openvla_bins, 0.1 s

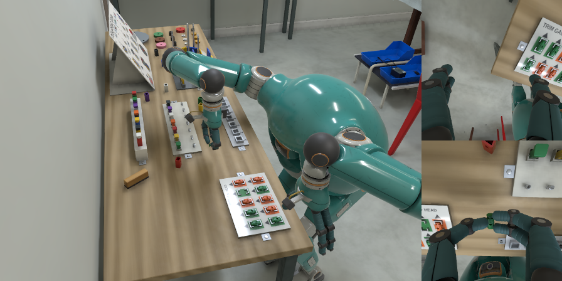R 4 13 1242, 0 79 61, -29 -59 76, 6, tips 0 -14 130, 12 9 131, -12 9 131. L 229 204 917, 1 79 61, -48 -53 69, 126, tips 0 75 145, 12 -74 147, -12 -74 147. Base. Camera 1640, 0 -79 -61

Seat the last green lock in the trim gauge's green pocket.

140 143 114 128 131 131 0 128 128 128 128 128 128 128 128 128 128 128 128 128 128 128 255 128 128 128 128 128 128 128 128 128 128 128 128
